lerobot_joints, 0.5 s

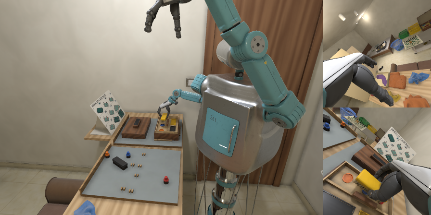R joints -51 13 76 106 64 -60 -16, 21 -645 164, 1 1 -100, 72 -69 0, 35, tips 15 21 124, 24 71 125, 7 71 125. L joints 146 -22 2 11 0 -107 22, 441 8 828, 20 -1 -98, -98 0 -20, 96, tips 15 12 123, 21 -106 124, 4 -106 125. Torso joints 488. Base. Camera 801 566 847, -49 -78 -39, -85 53 -1
{"right_j1.pos": -50.8, "right_j2.pos": 13.1, "right_j3.pos": 75.5, "right_j4.pos": 105.9, "right_j5.pos": 64.0, "right_j6.pos": -60.1, "right_j7.pos": -16.4, "right_grip.pos": 36, "right_thumb_x.pos": 15.2, "right_thumb_y.pos": 21.3, "right_thumb_z.pos": 123.9, "right_index_x.pos": 23.8, "right_index_y.pos": 71.0, "right_index_z.pos": 125.1, "right_middle_x.pos": 6.8, "right_middle_y.pos": 71.1, "right_middle_z.pos": 124.8, "left_j1.pos": 145.9, "left_j2.pos": -22.0, "left_j3.pos": 2.0, "left_j4.pos": 11.3, "left_j5.pos": 0.4, "left_j6.pos": -106.5, "left_j7.pos": 22.4, "left_grip.pos": 100, "left_thumb_x.pos": 15.2, "left_thumb_y.pos": 12.0, "left_thumb_z.pos": 123.1, "left_index_x.pos": 21.2, "left_index_y.pos": -105.7, "left_index_z.pos": 124.2, "left_middle_x.pos": 4.1, "left_middle_y.pos": -106.2, "left_middle_z.pos": 125.3, "t1.pos": 487.9, "forward.pos": 0.0, "left.pos": 0.0, "turn_left.pos": 0.0}

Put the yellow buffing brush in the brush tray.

{"right_j1.pos": -51.6, "right_j2.pos": 12.7, "right_j3.pos": 87.6, "right_j4.pos": 88.1, "right_j5.pos": 79.1, "right_j6.pos": -67.5, "right_j7.pos": -45.4, "right_grip.pos": 21, "right_thumb_x.pos": 16.2, "right_thumb_y.pos": 38.5, "right_thumb_z.pos": 119.5, "right_index_x.pos": 22.8, "right_index_y.pos": 62.4, "right_index_z.pos": 123.2, "right_middle_x.pos": 6.3, "right_middle_y.pos": 61.5, "right_middle_z.pos": 122.0, "left_j1.pos": 145.8, "left_j2.pos": -22.0, "left_j3.pos": 1.9, "left_j4.pos": 11.3, "left_j5.pos": 0.4, "left_j6.pos": -106.5, "left_j7.pos": 22.4, "left_grip.pos": 100, "left_thumb_x.pos": 15.2, "left_thumb_y.pos": 12.0, "left_thumb_z.pos": 123.1, "left_index_x.pos": 21.2, "left_index_y.pos": -105.7, "left_index_z.pos": 124.2, "left_middle_x.pos": 4.1, "left_middle_y.pos": -106.2, "left_middle_z.pos": 125.3, "t1.pos": 488.1, "forward.pos": 0.1, "left.pos": 0.1, "turn_left.pos": 0.0}
